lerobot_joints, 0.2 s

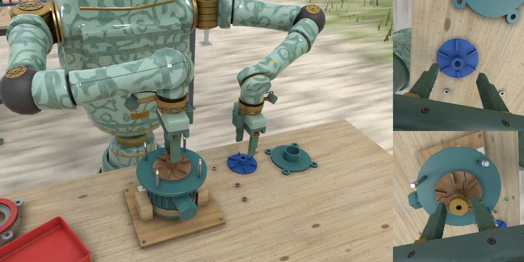R joints 93 12 -81 94 -136 121 133, 458 -3 196, 0 0 -100, -100 7 0, 42. L joints 100 61 -115 129 100 -85 4, 369 259 78, 1 0 -100, 100 -1 1, 64. Torso joints 310. Base. Camera 1072 -221 720, -74 34 -58, 39 92 4
{"right_j1.pos": 92.9, "right_j2.pos": 12.4, "right_j3.pos": -80.9, "right_j4.pos": 93.6, "right_j5.pos": -136.5, "right_j6.pos": 121.4, "right_j7.pos": 132.9, "right_grip.pos": 38, "left_j1.pos": 100.4, "left_j2.pos": 61.2, "left_j3.pos": -114.9, "left_j4.pos": 128.8, "left_j5.pos": 99.8, "left_j6.pos": -84.9, "left_j7.pos": 3.8, "left_grip.pos": 58, "t1.pos": 310.2, "forward.pos": 0.0, "left.pos": 0.0, "turn_left.pos": 0.0}

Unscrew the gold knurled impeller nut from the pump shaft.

{"right_j1.pos": 92.8, "right_j2.pos": 12.4, "right_j3.pos": -80.8, "right_j4.pos": 93.8, "right_j5.pos": -136.9, "right_j6.pos": 121.7, "right_j7.pos": 134.9, "right_grip.pos": 38, "left_j1.pos": 100.4, "left_j2.pos": 61.3, "left_j3.pos": -114.9, "left_j4.pos": 128.8, "left_j5.pos": 99.8, "left_j6.pos": -84.9, "left_j7.pos": 3.8, "left_grip.pos": 58, "t1.pos": 310.2, "forward.pos": 0.1, "left.pos": 0.0, "turn_left.pos": 0.0}
